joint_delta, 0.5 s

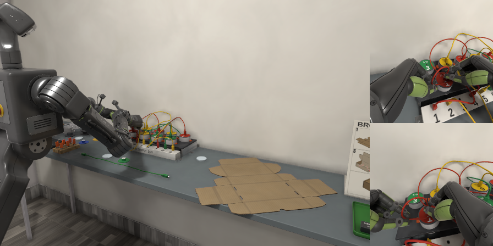R joints 40 10 -47 81 -3 -50 93, 645 10 908, 43 58 -69, 88 -44 18, 0, tips 21 39 124, 18 55 127, 6 45 63, -11 43 56, -22 42 51. L joints 85 34 -112 77 83 -10 66, 625 74 910, 2 -68 -74, -100 -1 -2, 0, tips 15 -38 125, 16 -53 126, 6 -45 62, -11 -43 56, -22 -42 51. Torso joints 432. Base. Camera -522 -1027 1339, 83 49 -26, 51 -86 0

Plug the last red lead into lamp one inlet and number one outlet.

R518458521486512382549501t496523490i503474489m500500500r500500500l500500500 L501500500500503499498505t500509499i499489499m500500508r500503510l501502506 T499 B500500500
